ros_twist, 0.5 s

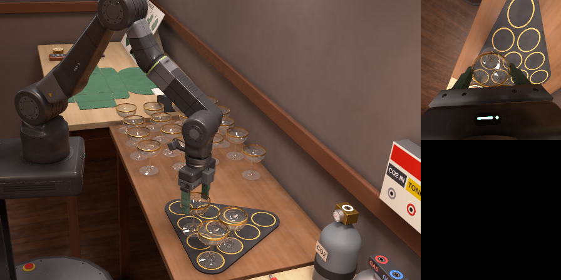R 490 -346 126, 0 0 -100, 68 73 0, 82. Base. Camera 288 -1489 908, 18 87 -45, 98 -17 6

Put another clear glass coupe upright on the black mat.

twist: {linear: {x: 0.016, y: -0.024, z: -0.013}, angular: {x: 0.00, y: 0.00, z: 0.00}}
gripper: {position: 0.077}
cmd_vel: {linear: {x: 0.000, y: 0.000}, angular: {z: 0.000}}
